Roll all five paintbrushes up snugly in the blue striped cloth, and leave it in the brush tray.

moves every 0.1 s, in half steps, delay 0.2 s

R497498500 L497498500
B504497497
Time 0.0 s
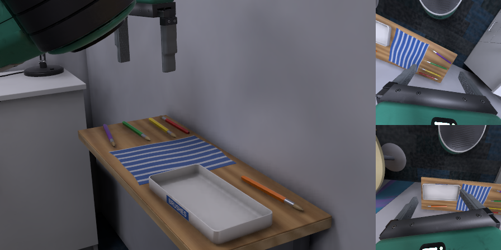C519 R482543452500600500432500573110e474505360 L439542568500600500432500574110e348501586

B515489490
B527481482
B534476477
B531478479
B521485486
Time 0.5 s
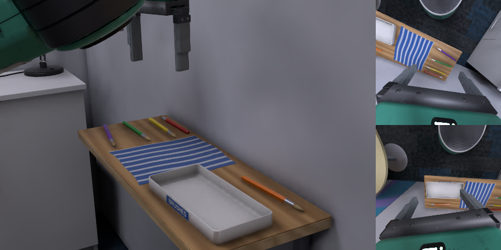C519 R494543447500600500435500576110e482505356 L456542565500600500436500577110e367502586

hold
hold
hold
hold
hold
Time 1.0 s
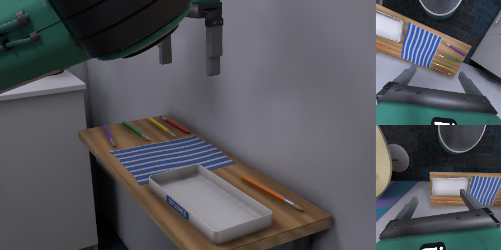C519 R498542444500600500437500577110e485505353 L463541562501600500438500578110e375501587

hold
hold
hold
hold
hold
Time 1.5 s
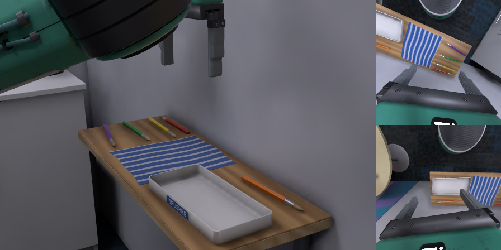C519 R500543443500600500437500578110e486505353 L465542562500600500438500578110e376501587

R507516510503514500460 L502520509500518500460
R516534520504530499460 L504540516500536500460
R526550531504544499460 L506556524500548500460
R530560538507552499460e520514522 L509562527501554499460
R532566541509556498460e522518524 L509568527501558499463
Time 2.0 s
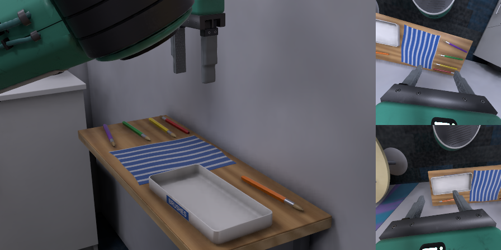C519 R503549447500600502453498588064e487506355 L466549565500600500456500590064e377507588

R535566538509556498500e522516526 L509568527500560500500
R535564538509556498500e524520529 L509566527500560500500
R534566540509556498500e524518532 L509564527501558499500
R534566540509556498500 L509566527501558499500
R534566540509558498500 L509566527500560500500e510538502
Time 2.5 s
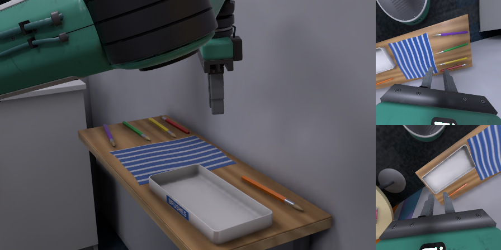C519 R513568458504600508502492600024e493511362 L470567572500600501508499600027e378518591

R534564540509558498500 L509566527501560499500e510538502
R535564538509556498500e522518542 L509566527501558499500e511538503
R534566537509556498500e525530542 L509566527501558499500e511540500
R534568537509556498500 L509566527501560499500e514540498
R535564538510556496500 L510566529501560499500e513538496
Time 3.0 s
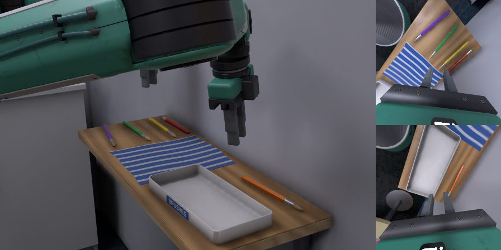C519 R523586468511599511552485584024e499515372 L473586580501600501559499581027e380528592

R535564538509556498500 L510564529500556500500
R532560538506544497500 L511560533500546500500
R531554537504530499500 L513558534501534499500
R528544531504516499500 L511548533501518499500
R522532524 L509534527
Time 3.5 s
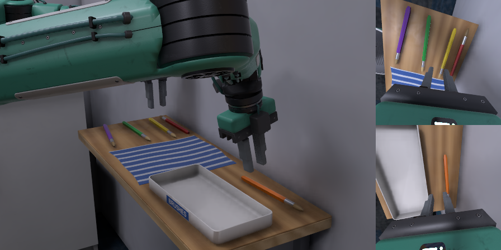C519 R533603478517598511582480554024e504519385 L477603588501600500588499547027e383537590

R511514512 L504516516
hold
R496496498
hold
hold
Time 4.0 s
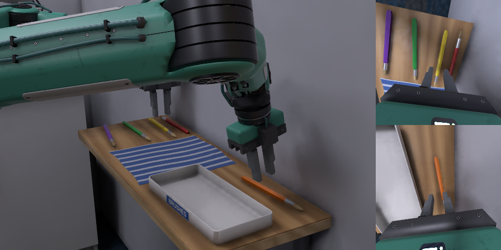C519 R536607481517598511583479552024e506521389 L478608592501600501589498545027e385540589

hold
R497496500
L497496500
hold
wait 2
L497516503500502500500
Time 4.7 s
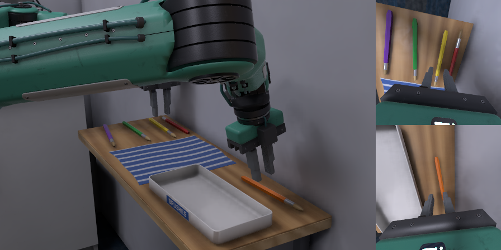C519 R536607481517598511583479552024e506521389 L478608592501600501589498545027e385540589

L495532507
L497540508
L498536507e512520492
L497532503e512514492
R497496500 L497526500
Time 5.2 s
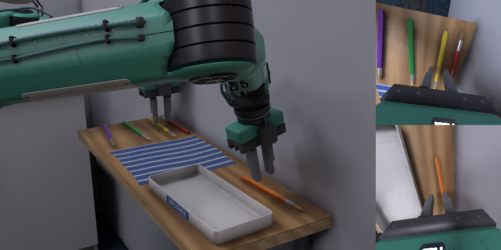C519 R536607481518598511583479552024e506521389 L478615594501600501590499544027e385544589

L499514499
L499506499
R497498500
L497498500500502500481
hold
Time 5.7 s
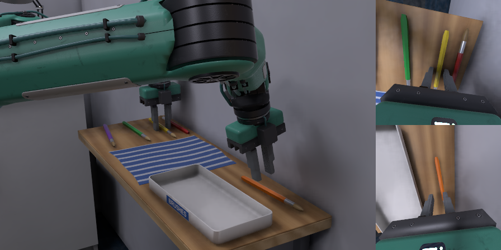C519 R536607481517598511583479552024e506521389 L478619593501600501590499544027e386546588

hold
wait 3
L497494500
L496478498
L498462491
L500460462
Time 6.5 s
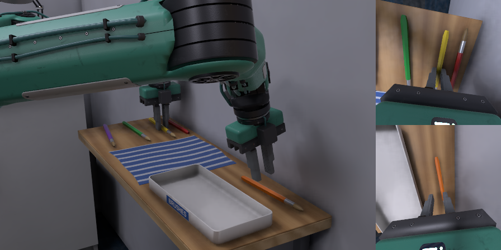C519 R536607481517598511583479552024e506521389 L478618593501600501590499544012e386545588

L501470431
L504484407e516492491
L506492397499502501500e522494485
Re501496510 L504498393e529496481
L504498393e529498479
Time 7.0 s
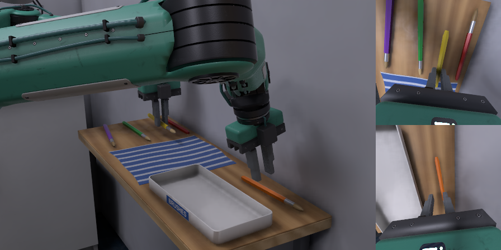C519 R536607481517598511583479552024e506522389 L479612575501600501590499543012e387541588

L504498393499502501500e534504474
L504500393e538506470
L508502403e535504470
L510502417e538504468
L510504437
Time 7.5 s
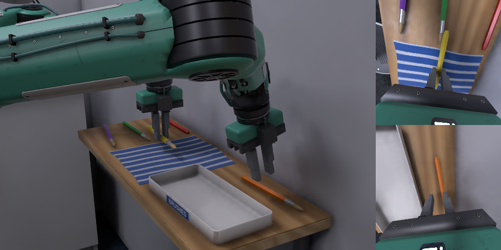C519 R536607481517598511583479552024e506520390 L481612547500600501591500542012e396541581

L512504454
L505504476497500500500
L502500493
hold
hold
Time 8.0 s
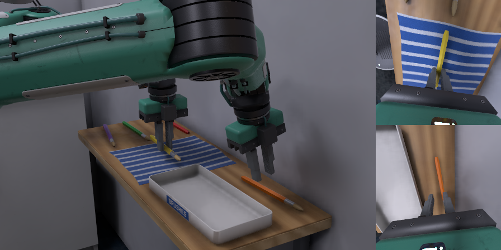C519 R536607481517598511583479552024e506520390 L484613537500600500591500542012e400542577

L503508500501500499500
R497498500499500499500 L506520500
L504526502
L501522501
R496496501 L497512500
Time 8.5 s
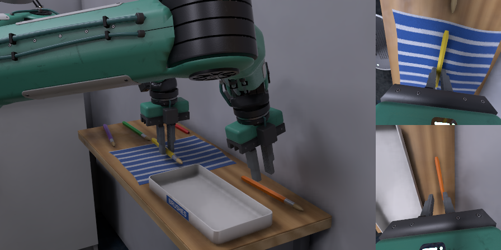C519 R536607481518598511583479552024e506520390 L485617537500600500591500542012e401544575

L497502500500500500510
L497498500500500500507
hold
hold
L497494503
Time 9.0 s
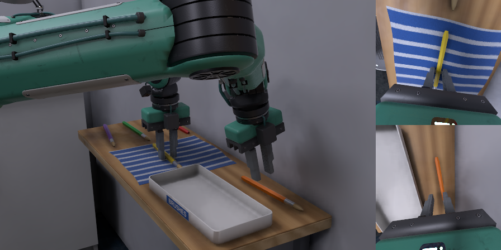C519 R536607481518598511583479552024e506520390 L485619537500600500591500542019e402545575

L497478503
L494462508501500499508
L482460530e481476520
L468468560500498500500e462478535
L459476582499494501500e450486543
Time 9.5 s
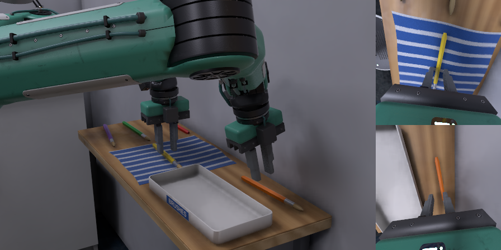C519 R536607481518598511583479552024e506520390 L484613540501600501591499542027e399542577

L453482590e447488543
L451486591500496500500
L454482592501494499500
L452486593500494500500
L452486593500496500500
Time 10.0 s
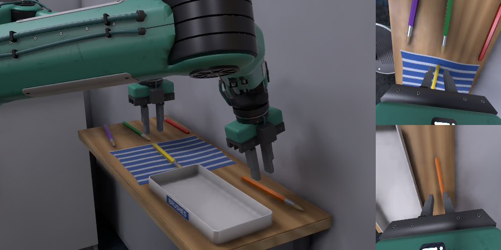C519 R536607481518598511583479552024e506520390 L473608563501600500589499546027e384538590

L456490585500496500500e451494526
L460494575e460494521
L468500560500498500500
L476508541
L488506522
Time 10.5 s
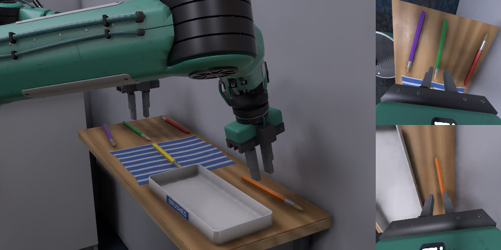C519 R536607481518598511583479552024e506520390 L462606584501600500587499549027e371537597

hold
hold
hold
hold
L494516500
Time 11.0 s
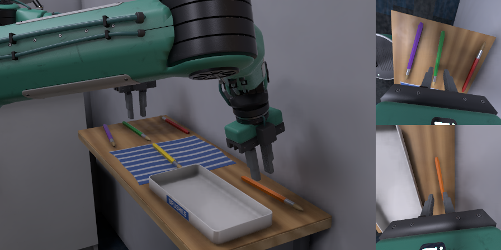C519 R536607481518598511583479552024e506520390 L461607587500600500587500549027e369538598

L492532500
L490540501
L493538501
L496534501
L497526500501500501500
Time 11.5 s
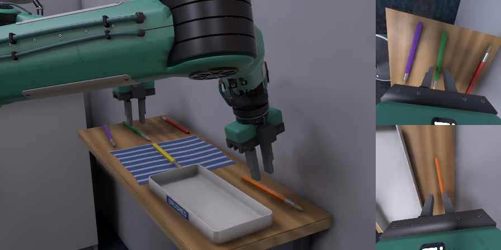C519 R536607481518598511583479552024e506520390 L460615587500600500587500549027e369542598

L497514500
L499504499500500500500
hold
L497498500
L497498500500500500481
hold
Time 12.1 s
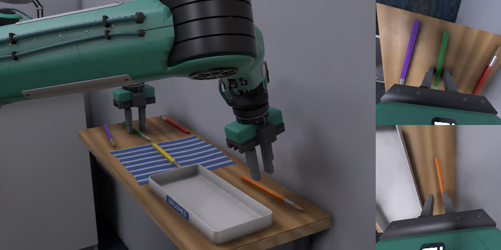C519 R536607481518598511583479552024e506520390 L460619588500600500587500549027e369544597

L499498499
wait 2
L497498500500500500496
L499494499
L499478499e504486499
L500462492e507478499
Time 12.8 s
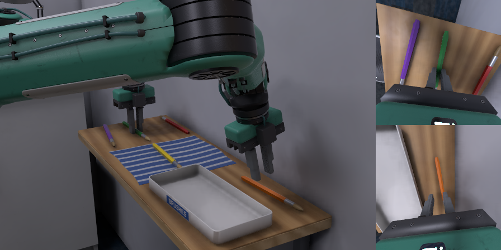C519 R536607481518598511583479552024e506520390 L460619588499600500587500549012e369544597

L508462465e512482495
L517472436500502500500e532490487
L526484413500504500500e542494480
L531494404500506500500e551502475
L532498399500506500500e555504471
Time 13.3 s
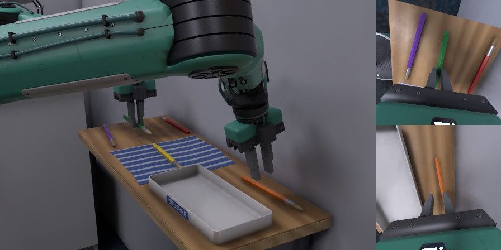C519 R536607481518598511583479552024e506520390 L463612578500600501588500548012e374540595

L531500398500506500500e555506468
L531496398499504499500e559504464
L530496399499504499500e561504460
L528502409500504500500e555510460
L524502423500504500500e551508461
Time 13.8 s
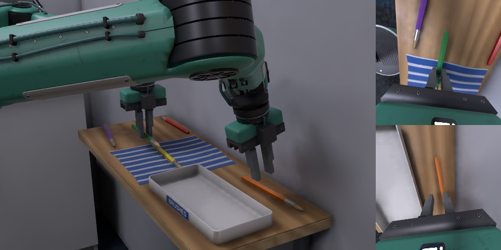C519 R536607481518598511583479552024e506521390 L471612551500600501590500544012e389540587

L519506441e537510469
Re501506504 L516506458e529508476
L509502478499500499500
hold
R499494501
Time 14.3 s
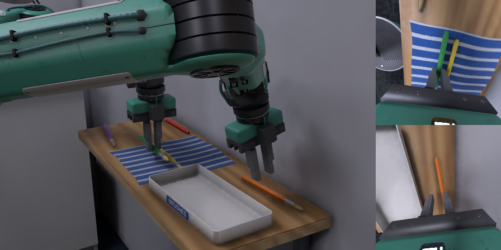C519 R536607481518598511583479552024e506521390 L477613535499600501591500542012e398541579

hold
L497502500
L500510500
R499498499501500501500 L501520499
L503524500
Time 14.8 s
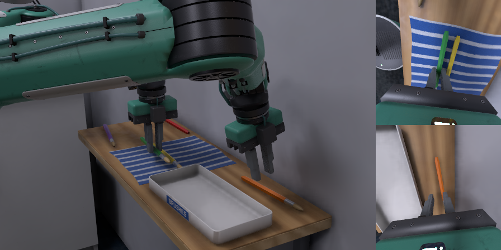C519 R536607481518598511583479552024e506520390 L477614534500600500591500542012e398542579

L503522500
L501514501
L499504501500500500510
L497498500500500500507
hold
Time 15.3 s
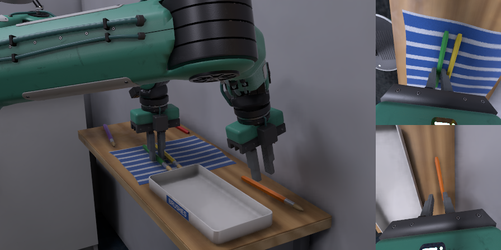C519 R536607481517598511583479552024e506521390 L479619534500600500591500542012e399545578

L497498500
L496494501
L497478503
L491462508500500500508
L473460530500504500500
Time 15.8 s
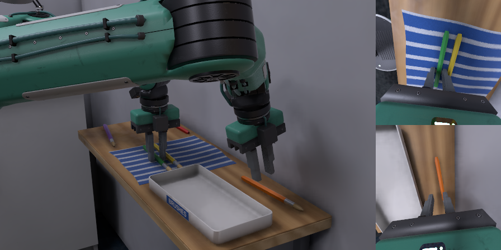C519 R536607481517598511583479552024e506521390 L478618535500600500591500542019e398544578

L453468555500506500500e447478543
L438476574500506500500e431480552
L430482581500508500500e426484552
L430486584500508500500e420492549
L432484582500508500500e419492545
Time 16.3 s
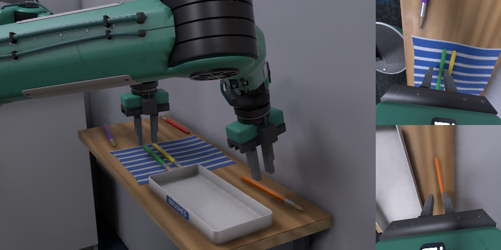C519 R536607481517598511583479552024e506521390 L468610547500600500592500538027e384539590

L430486581500508500500e421492538
L430488581500508500500e418496535
L436490578500508500500e425498528
L441494571500506500500e433498521
L453502555
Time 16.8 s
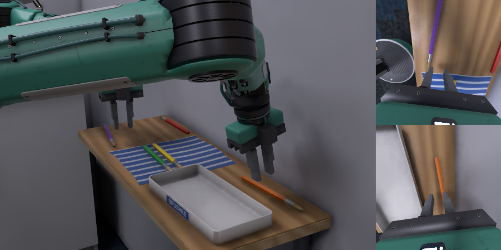C519 R536607481517598511583479552024e506520390 L451607569501600500595499531027e362537600

L466506537
L482504519
L494500505501502501500
hold
L499498499500500500500
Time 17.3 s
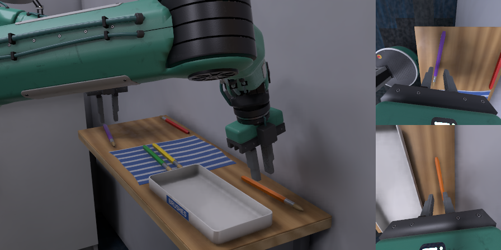C519 R536607481517598511583479552024e506520390 L442608580500600500596500529027e353537603

L497502500
R497498500 L496516498
L494532500
L494540500
L496538498
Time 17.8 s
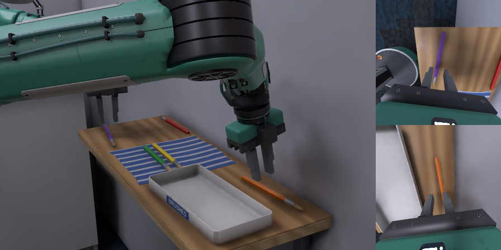C519 R536607481517598511583479552024e506520390 L442610580500600500596500529027e353539603

L496532498
L497526500
L500514500499500499500
hold
hold
